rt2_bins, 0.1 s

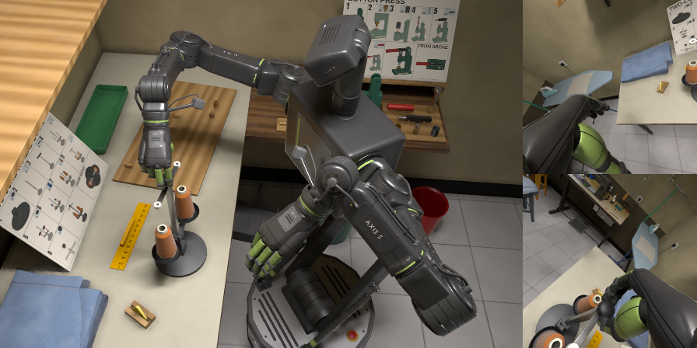R 458 -104 358, 1 -1 -100, 42 91 -1, 22, tips 15 27 124, 24 64 126, 7 65 125, -10 40 62, -21 40 55. L 342 258 447, -1 -1 -100, -100 0 1, 96, tips 15 12 123, 21 -106 124, 4 -106 125, -13 -107 122, -28 -104 102. Base. Camera 634 724 1311, -31 -58 -75, -89 45 2

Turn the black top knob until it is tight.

0 128 128 128 128 129 91 236 128 128 128 128 128 128 128 128 128 128 128 127 128 128 128 128 128 128 128 128 128 0 128 128 128 128 128 128 128 128 128 128 128 128 128 128 128 128 128 128
